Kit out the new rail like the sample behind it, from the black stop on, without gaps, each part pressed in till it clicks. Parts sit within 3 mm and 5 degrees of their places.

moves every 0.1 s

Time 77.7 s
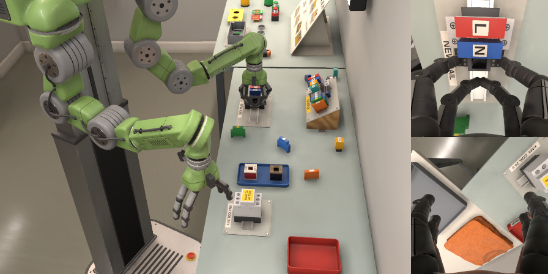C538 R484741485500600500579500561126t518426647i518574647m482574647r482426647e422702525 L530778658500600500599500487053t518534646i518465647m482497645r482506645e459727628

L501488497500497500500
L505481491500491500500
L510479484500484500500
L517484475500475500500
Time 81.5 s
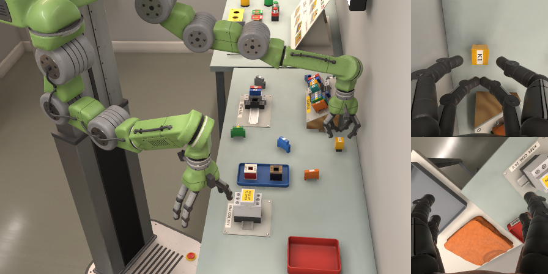C538 R484741485500600500579500561126t518426647i518574647m482574647r482426647e422703525 L598773597500600500401500511046t518531646i518469647m482494647r482507647e525687610

L497515500t500496501i500505500
L498511500t500496501i500505500
L498508500t500495500i500505500
Lt500494500i500505500
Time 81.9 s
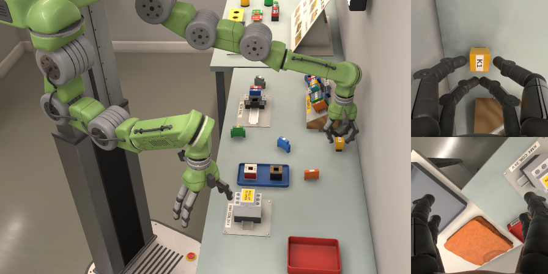C538 R484741485500600500579500561126t518426647i518574647m482574647r482426647e422703525 L598778597500600500401500511036t518526647i518474647m482493647r482507647e527688610

L498500500t500494499i500505500
Lt500495500i500505500m500502500e496509500
Lt500495500i500505500r500498500
Lt500495500i500505500r500498499
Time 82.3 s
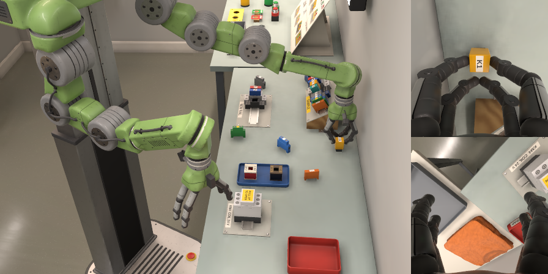C538 R484741485500600500579500561126t518426647i518574647m482574647r482426647e422703525 L599778597500600500401500511026t518520647i518479647m482493648r482507648e526691610

Lt500499500i500501500m500502499
Lt500488495i500518493m500519490r500481490
Lt500477489i500534483m500533478r500467479
Lt500469483i500543473m500541467r500459467
Lt500471484i500542474m500540468r500460468
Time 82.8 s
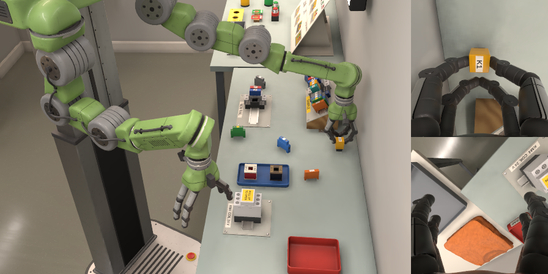C538 R484741485500600500579500561126t518426647i518574647m482574647r482426647e422703525 L598778597500600500401500511021t518518646i518481646m482495646r482505646e526691610

L497498501t500471484i500542475m500541469r500460469
L495494503500503500500
L493489506500508499500
L488480511500516499500
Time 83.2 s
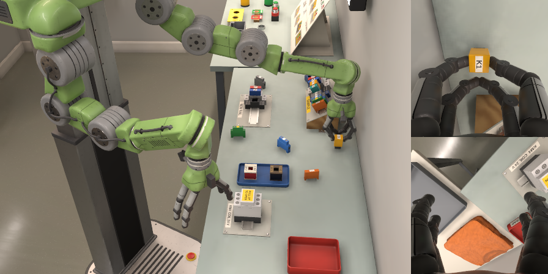C538 R484741485500600500579500561126t518426647i518574647m482574647r482426647e422703525 L597776598501600500402501519021t518518646i518481646m482495646r482505646e523693611

L483472517500524500500
L478469522500532500500
L475471526500537501500
L473479527500540501500
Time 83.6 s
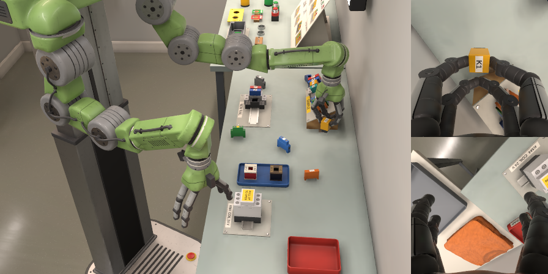C538 R484741485500600500579500561126t518426647i518574647m482574647r482426647e422703525 L588764608501600500421501561021t518518646i518481646m482495646r482505646e512700616

L473487526500541501500
L472495525501541501500
L472498525501541501500
L471500525500541501500
